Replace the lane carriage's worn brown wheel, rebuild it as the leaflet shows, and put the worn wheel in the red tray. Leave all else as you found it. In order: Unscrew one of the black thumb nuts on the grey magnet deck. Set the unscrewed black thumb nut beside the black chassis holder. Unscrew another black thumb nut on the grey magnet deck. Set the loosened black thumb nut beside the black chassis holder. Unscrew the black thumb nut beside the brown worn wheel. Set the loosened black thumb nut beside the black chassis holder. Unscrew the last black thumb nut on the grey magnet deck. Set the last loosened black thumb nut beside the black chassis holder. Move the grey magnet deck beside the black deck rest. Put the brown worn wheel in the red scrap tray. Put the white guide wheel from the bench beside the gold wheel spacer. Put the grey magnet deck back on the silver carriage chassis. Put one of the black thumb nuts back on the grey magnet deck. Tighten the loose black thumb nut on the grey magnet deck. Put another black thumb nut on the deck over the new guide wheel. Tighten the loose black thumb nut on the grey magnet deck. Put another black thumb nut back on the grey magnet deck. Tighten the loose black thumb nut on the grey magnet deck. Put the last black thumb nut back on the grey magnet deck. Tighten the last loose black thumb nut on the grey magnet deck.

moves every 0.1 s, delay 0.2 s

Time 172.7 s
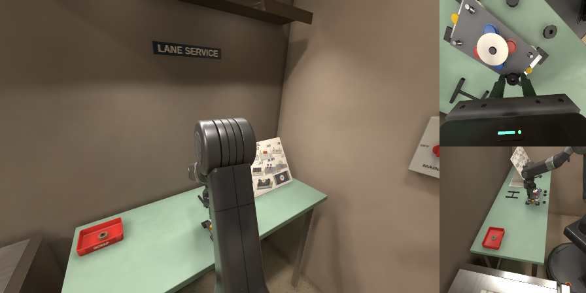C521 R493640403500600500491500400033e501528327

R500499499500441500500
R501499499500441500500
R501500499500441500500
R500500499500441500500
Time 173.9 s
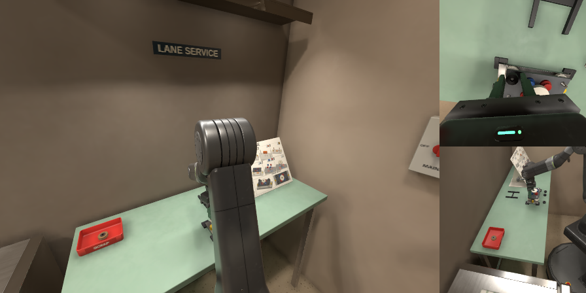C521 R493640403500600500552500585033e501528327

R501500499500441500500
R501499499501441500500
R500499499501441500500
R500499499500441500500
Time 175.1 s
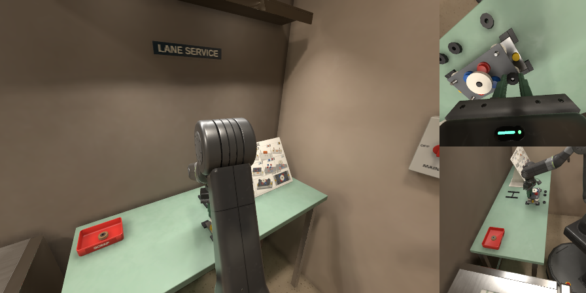C521 R493640403500600500400500499024e501528327

R501499499500558500500
R501499499500559500500
R501499499500559500500
R501499499500559500500
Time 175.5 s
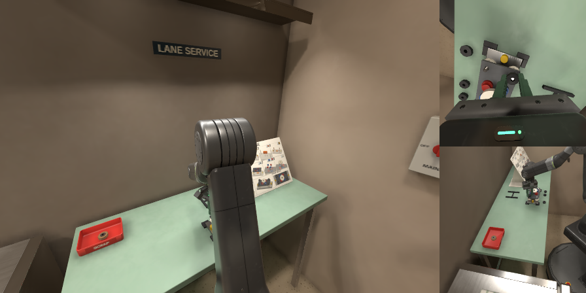C521 R493640403500600500433500574024e501528327

R501499499500559500500
R501499499500559500500
R501499499500559500500
R501499500500558500500
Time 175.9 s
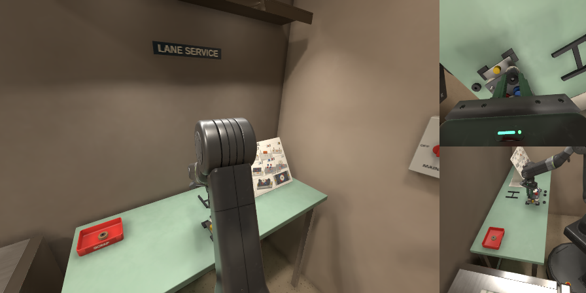C521 R493640403500600500516500599024e501528327

R501499500500558500500
R501499500500559500500
R501499500500559500500
R501499500500559500500
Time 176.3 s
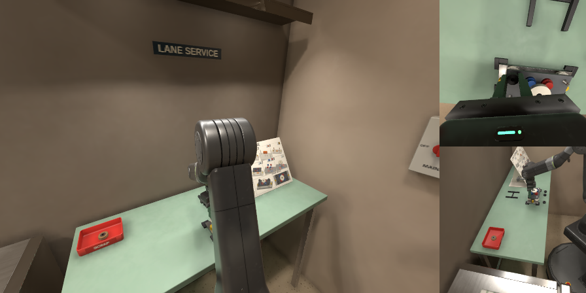C521 R493640403500600500587500550024e501528327

R501499500500559500500
R501499500500559500500
R501499500500559500500
R501499500500559500500
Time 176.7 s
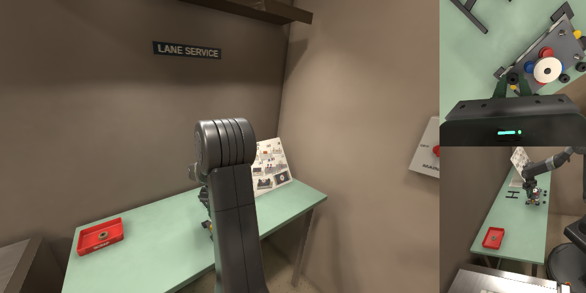C521 R493640403500600500593500463024e501528327

R501499500500558500500
R502499500500558500500
R502499500500559500500
R502499500500559500500
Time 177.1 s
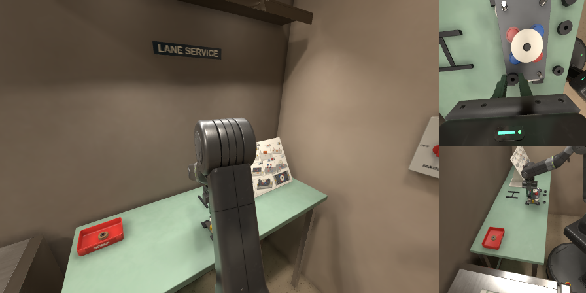C521 R493640403500600500531500405024e501528328

R502499499500559500500
R502499499500559500500
R502499499500555500510
R501499499500535500509
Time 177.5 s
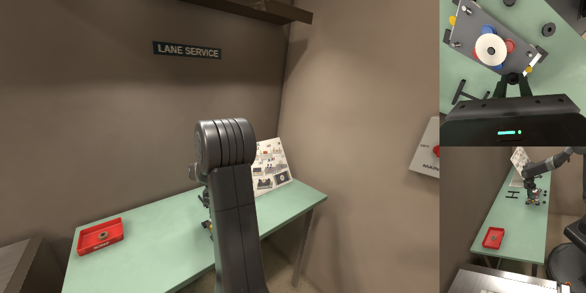C521 R493640403500600500445500417024e501528328

R501499499500514500500
hold
hold
hold
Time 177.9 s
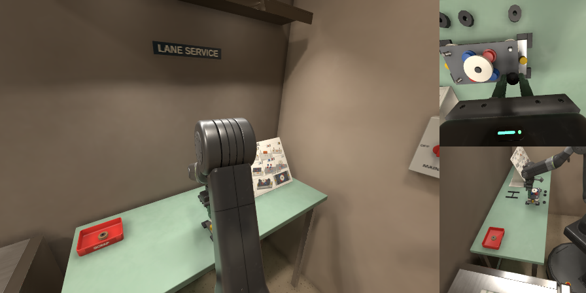C521 R493640403500600500415500448033e501528327

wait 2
R501500499500475500500
R501500499500450500500
R501499499501442500500
R500499499501441500500
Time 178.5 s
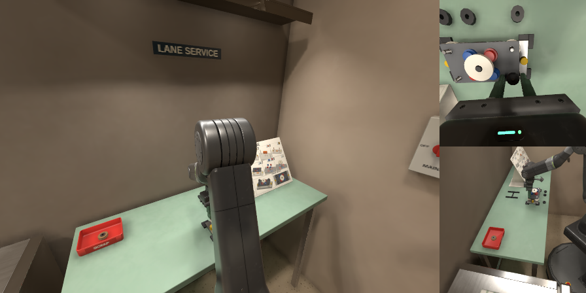C521 R493640403500600500431500428033e501528328

R500499499500441500500
R500499499500441500500
R501499499500441500500
R501499499500441500500
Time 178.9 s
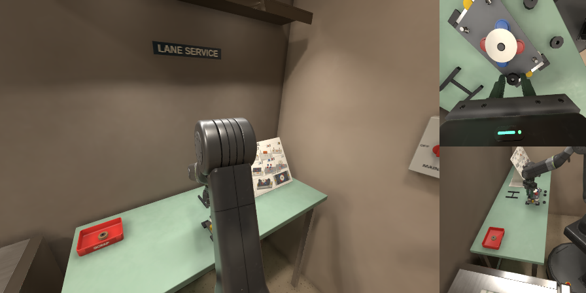C521 R493640403500600500513500401033e501528327

R501500500500441500500
R500500499500441500500
R500499499500441500500
R501499499500441500500
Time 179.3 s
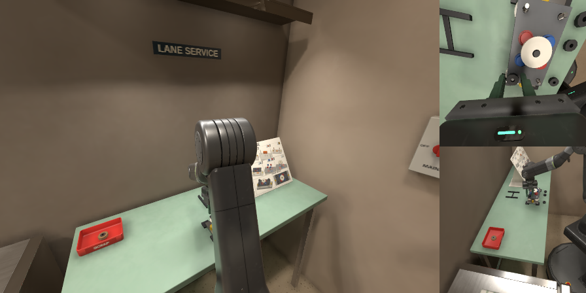C521 R493640403500600500586500448033e501528328

R501499499501441500500
R500499499501441500500
R500499499500441499500
R501500499500441499500
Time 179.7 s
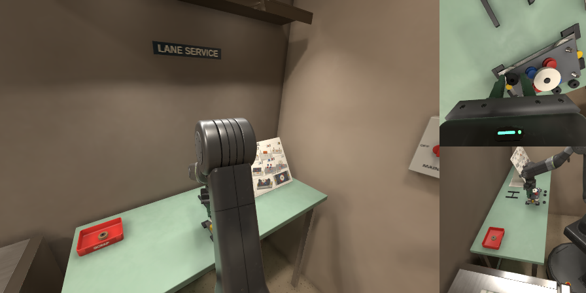C521 R493640403499600500594500534033e501528327

R501500499500441500500
R501499499500441500500
R500499499500441500500
R500499499500441500500
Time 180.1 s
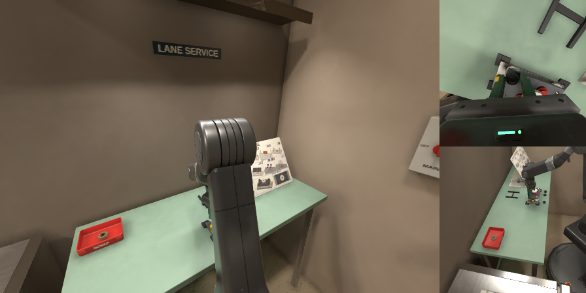C521 R493640403500600500532500595033e501528328

R500499499500441500500
R501499499501441500500
R501499499501441500500
R501499499500441500467
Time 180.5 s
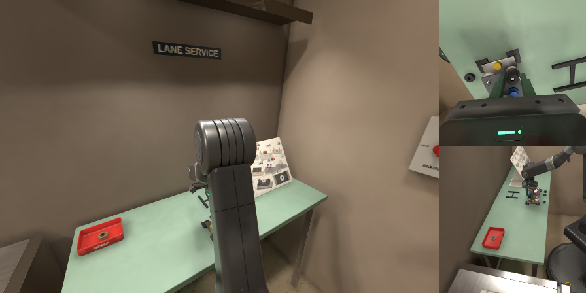C521 R493640403500600500446500584033e501528327

R500499499500441500500
R500500499500445500500
R500499499500466500500
R501500499500493500500
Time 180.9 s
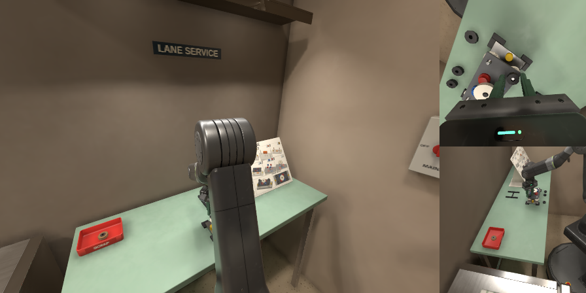C521 R493640403500600500401500511027e501528327

R501500499500524500500
R501500499500548500500
R501500499500557500500
R501500499500558500500
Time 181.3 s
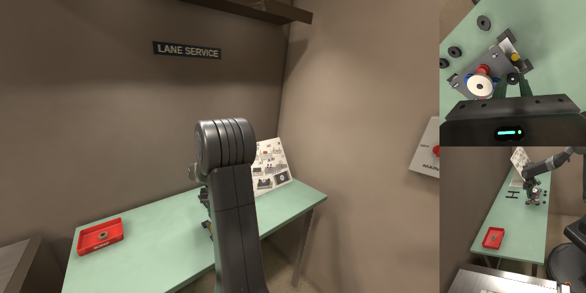C521 R493640403500600500402500517025e501528328

R501500499500559500500
R501500499500559500500
R501500499500559500500
R501500499500559500500
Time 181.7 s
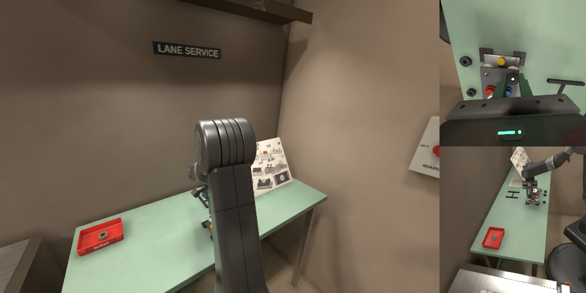C521 R493640403500600500451500587025e501528328

R501500499500559500500
R501500499500559500500
R501500500500559500500
R501500500500558500500
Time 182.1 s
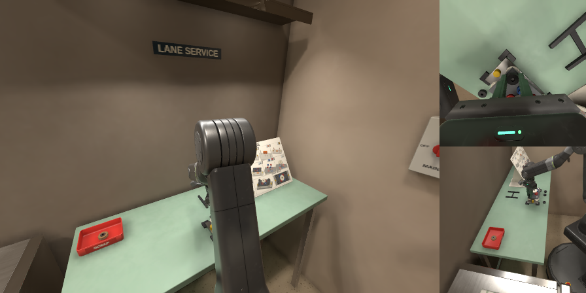C521 R493640403500600500538500593025e501528328

R501500500500558500500
R501500500500559500500
R501500500500559500500
R501500500500559500500
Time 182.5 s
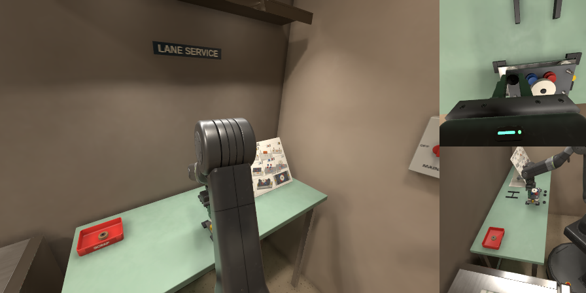C521 R493640403500600500596500529025e501528328

R501500500501559500500
R501500500501559500500
R501500500500559500500
R501500500500559500500
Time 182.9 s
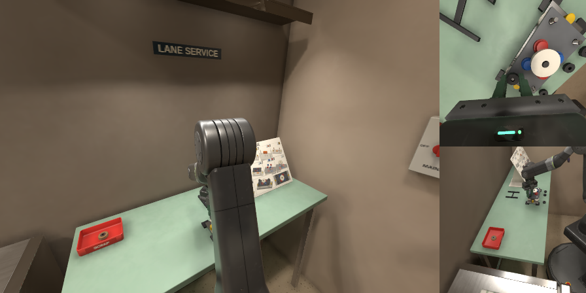C521 R493640403500600500583500444025e501528328

R501500500500559500500
R501500500500558500500
R501500499500558500500
R501500499501559500500
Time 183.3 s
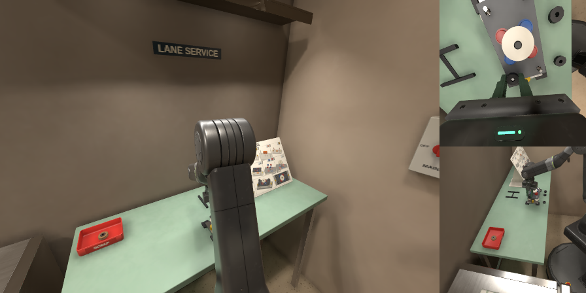C521 R493640403500600500508500400025e501528328

R501500499500559500500
R501500499500555500510
R501500499500535500508
R501500499500514500500
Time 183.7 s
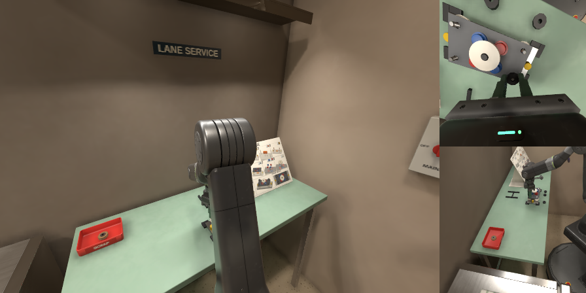C521 R493640403500600500428500430024e501528328

hold
hold
hold
hold
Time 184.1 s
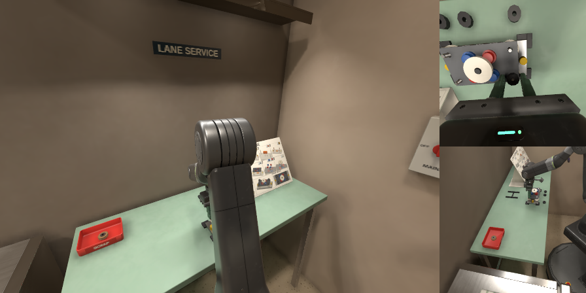C521 R493640403500600500415500448032e501528328

hold
R501499500500475500500
R501499500500450500500
R500499499500442500500
R500499498500441500500
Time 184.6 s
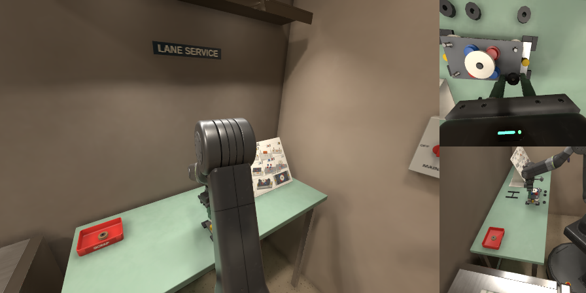C521 R493640403500600500439500420032e501528328

R501499499500441500500
R501499499500441500500
R500500499500441500500
R500500499500441500500
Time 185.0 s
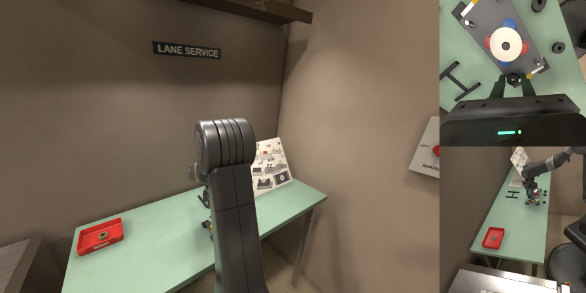C521 R493640403500600500524500403032e501528328

R501499499500441500500
R501499499500441500500
R500499499500441500500
R500499499500441500500
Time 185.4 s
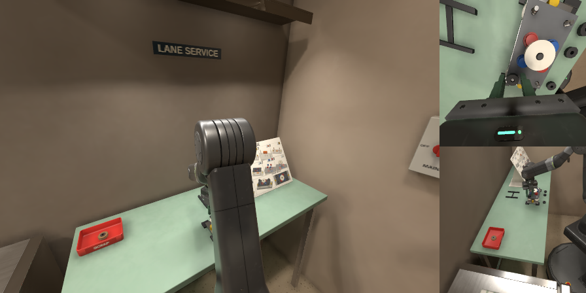C521 R493640403500600500591500458032e501528328

R501499499500441500500
R501499499500441500500
R500500499500441500500
R500500499500441500500
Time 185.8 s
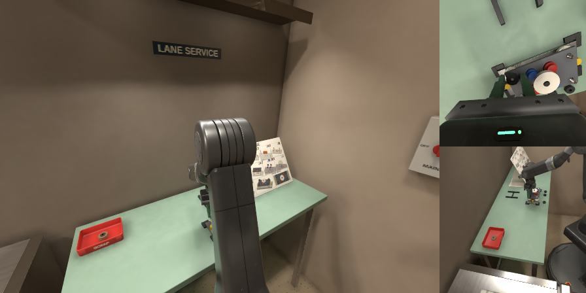C521 R493640403500600500589500545032e501528328

R501499499500441500500
R501499499500441500500
R500499499500441500500
R500499499501441500500
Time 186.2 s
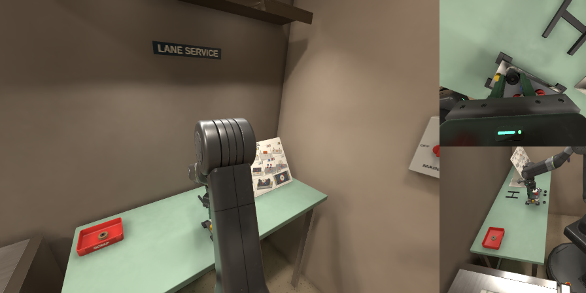C521 R493640403500600500521500598032e501528328

R501499499501441500500
R501499499500441500500
R500500500500441500500
R500500500500441500467
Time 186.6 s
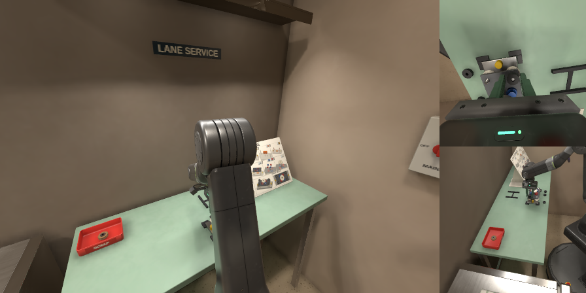C521 R493640403500600500437500577032e501528328

R501499499500441500500
R501499499500445500500
R501499499501467500500
R501499499500493500500
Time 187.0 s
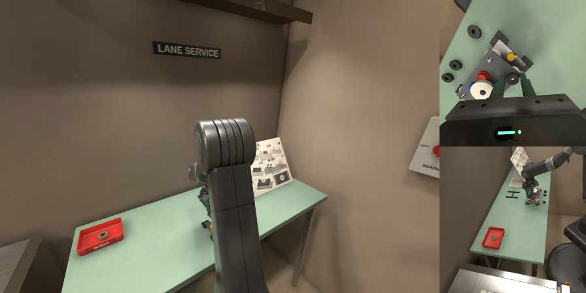C521 R493640403500600500400500501027e501529328

R501499499500523500500
R501499498500548500500
R501499499500558500500
R501499499500559500500
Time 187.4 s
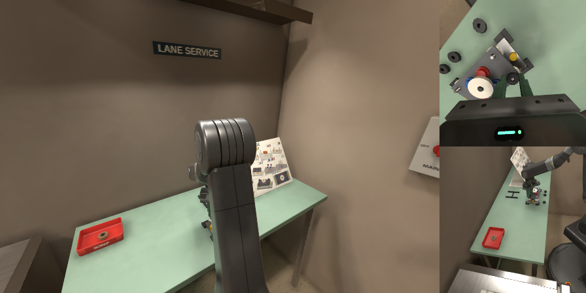C521 R493640403500600500404500528026e501528328

R501499499500558500500
R500499499500559500500
R500499499500559500500
R500499499500559500500
